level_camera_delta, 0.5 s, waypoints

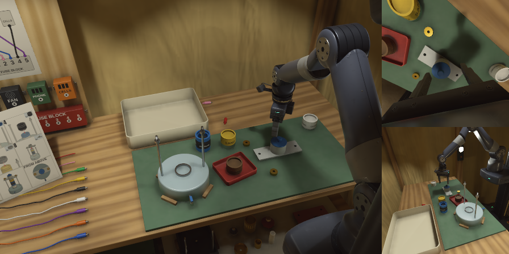R 281 839 993, -1 100 0, 40 0 92, 75. Base. Camera 1761, -3 64 77, 100 5 0

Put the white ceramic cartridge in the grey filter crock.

R663529613500500499500 B500500500
